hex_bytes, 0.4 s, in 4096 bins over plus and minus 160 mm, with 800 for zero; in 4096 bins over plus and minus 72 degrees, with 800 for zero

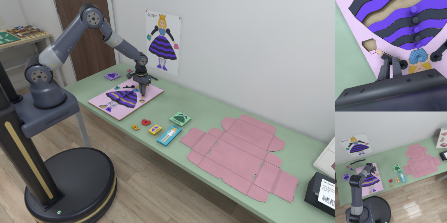R -144 725 1131, 1 100 -1, -79 1 61, 10. Base. Camera 763, 1 61 79, 100 -2 0

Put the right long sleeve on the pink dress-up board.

7EF7FC82F7F37FD7F2FFF800800800
